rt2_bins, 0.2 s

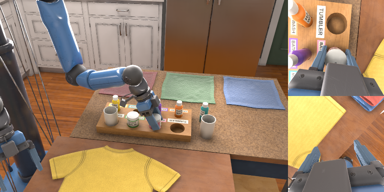R 498 -150 918, 42 0 -91, 0 -100 0, 94. L 541 360 854, 36 23 -90, 54 -84 0, 48. Base. Camera 1111 -221 1541, -61 55 -57, 67 74 -1

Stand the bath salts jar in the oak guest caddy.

0 128 128 128 128 128 128 0 128 128 128 128 128 128 75 128 128 128
